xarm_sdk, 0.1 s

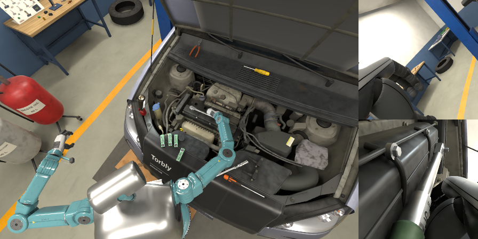R 660 -584 830, 55 -46 -69, 67 74 3, 36, tips 7 11 124, 15 79 125, 6 45 63. L 499 361 1120, 50 0 -86, -86 0 -50, 46, tips 15 -16 124, 21 -77 125, 4 -77 125. Base. Camera 4 -256 2006, 48 -3 -88, -19 -98 -7
right.set_servo_cartesian([660.5, -584.4, 829.5, 177.2, 45.9, 136.0])
right.set_gripper_position(318)
right.move_thumb(6.7, 11.3, 123.6)
right.move_index(15.0, 79.2, 125.0)
right.move_middle(6.3, 45.4, 62.9)
left.set_servo_cartesian([499.1, 361.4, 1119.5, -149.9, -0.2, -89.9])
left.set_gripper_position(407)
left.move_thumb(14.9, -16.3, 124.4)
left.move_index(21.3, -77.2, 125.5)
left.move_middle(4.2, -77.3, 125.1)
base.move(0.0, 0.0, 0.0)

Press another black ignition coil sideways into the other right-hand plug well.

right.set_servo_cartesian([658.9, -584.1, 815.9, 177.1, 44.9, 135.8])
right.set_gripper_position(185)
right.move_thumb(18.3, 44.4, 117.6)
right.move_index(18.8, 47.5, 117.1)
right.move_middle(6.3, 45.5, 62.9)
left.set_servo_cartesian([500.4, 360.2, 1119.4, -149.9, -0.1, -89.9])
left.set_gripper_position(406)
left.move_thumb(14.7, -16.2, 124.4)
left.move_index(20.6, -77.9, 125.1)
left.move_middle(3.9, -77.4, 125.2)
